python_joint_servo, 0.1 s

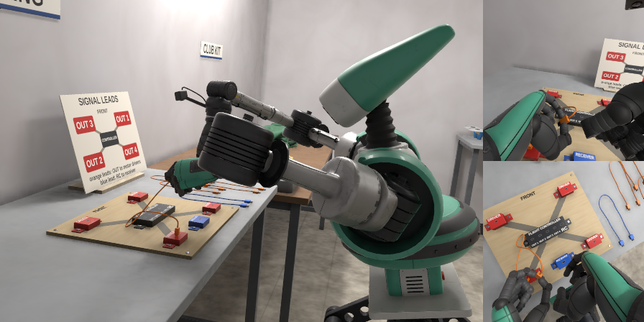R joints 115 41 -78 98 -75 97 -55, 503 -61 150, -23 68 -70, 37 -60 -71, 12, tips 18 28 106, 18 66 108, 7 44 74, -10 40 66, -21 39 60. L joints 128 38 -106 126 43 -67 144, 540 -20 121, 38 -59 -71, -89 -44 -12, 3, tips 17 -34 106, 18 -58 107, 6 -45 63, -10 -42 56, -22 -42 51. Torso joints 156. Base. Camera 122 1085 419, 24 -95 -19, -96 -26 8
right.servo_j([2.008, 0.715, -1.368, 1.713, -1.317, 1.696, -0.962])
right.gripper.move(0.012)
right.move_thumb(0.018, 0.028, 0.106)
right.move_index(0.018, 0.066, 0.108)
right.move_middle(0.007, 0.044, 0.074)
right.move_ring(-0.010, 0.040, 0.066)
right.move_little(-0.021, 0.039, 0.060)
left.servo_j([2.238, 0.657, -1.856, 2.205, 0.747, -1.178, 2.511])
left.gripper.move(0.003)
left.move_thumb(0.017, -0.034, 0.106)
left.move_index(0.018, -0.058, 0.107)
left.move_middle(0.006, -0.045, 0.063)
left.move_ring(-0.010, -0.042, 0.056)
left.move_little(-0.022, -0.042, 0.051)
torso.move(0.156)
base.move(0.000, 0.000, 0.000)

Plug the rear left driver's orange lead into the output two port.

right.servo_j([1.993, 0.682, -1.372, 1.675, -1.325, 1.674, -0.961])
left.servo_j([2.238, 0.658, -1.856, 2.205, 0.747, -1.177, 2.510])
left.gripper.move(0.000)
left.move_thumb(0.018, -0.041, 0.103)
left.move_index(0.019, -0.052, 0.104)
left.move_middle(0.007, -0.045, 0.063)
left.move_ring(-0.011, -0.042, 0.057)
left.move_little(-0.021, -0.042, 0.051)
